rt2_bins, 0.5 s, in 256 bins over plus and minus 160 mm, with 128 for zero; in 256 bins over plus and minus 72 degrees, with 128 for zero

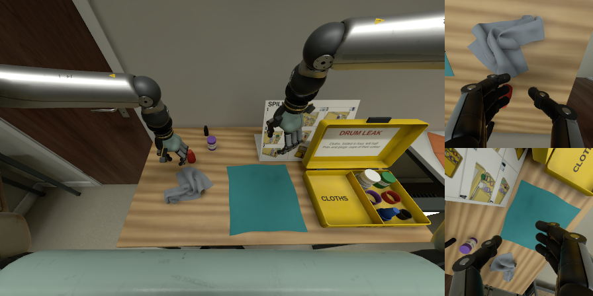R 482 -197 241, 1 0 -100, -87 -50 -1, 58, tips 0 -39 145, 23 37 147, 0 37 147, -23 36 146. L 478 201 131, 0 0 -100, 0 100 0, 31, tips 0 25 145, 23 -23 146, 0 -24 147, -23 -23 146. Base. Head 0 52. Camera 131 5 650, 61 0 -79, 0 -100 0

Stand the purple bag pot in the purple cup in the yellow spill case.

0 128 126 128 128 128 128 138 128 128 128 128 128 128 128 128 128 128 128 128 128 126 128 128 128 128 192 128 128 128 128 128 128 128 128 128 128 128 128 129 145 131 128 128
